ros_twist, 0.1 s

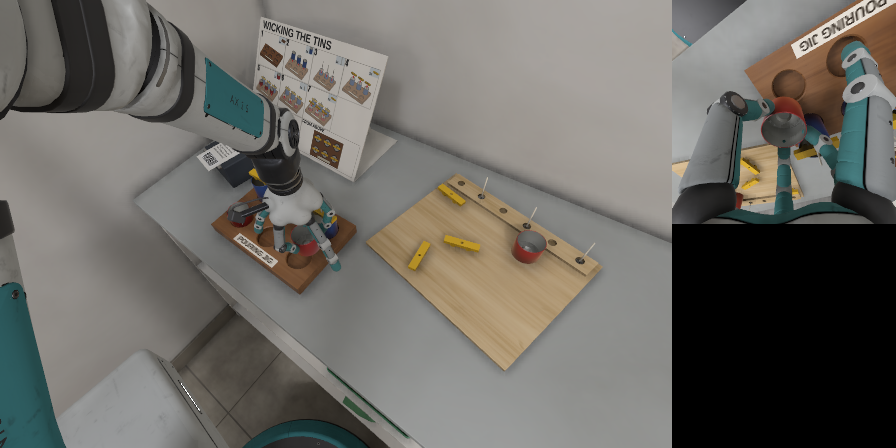R 464 275 106, 0 -1 -100, 98 22 0, 49, tips 0 -32 147, 94 -30 143, 19 27 146, -20 27 147, -93 -30 143. Base. Camera 269 -102 672, 36 49 -80, 70 -71 -12

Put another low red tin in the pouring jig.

twist: {linear: {x: -0.052, y: 0.216, z: 0.000}, angular: {x: -0.01, y: 0.01, z: 0.07}}
gripper: {position: 0.035}
thumb: {thumb_x: 0.000, thumb_y: 0.000, thumb_z: 0.000}
index: {index_x: 0.000, index_y: 0.000, index_z: 0.000}
middle: {middle_x: 0.000, middle_y: 0.000, middle_z: 0.000}
ring: {ring_x: 0.000, ring_y: 0.000, ring_z: 0.000}
little: {little_x: 0.000, little_y: 0.000, little_z: 0.000}
cmd_vel: {linear: {x: 0.000, y: 0.000}, angular: {z: 0.00}}
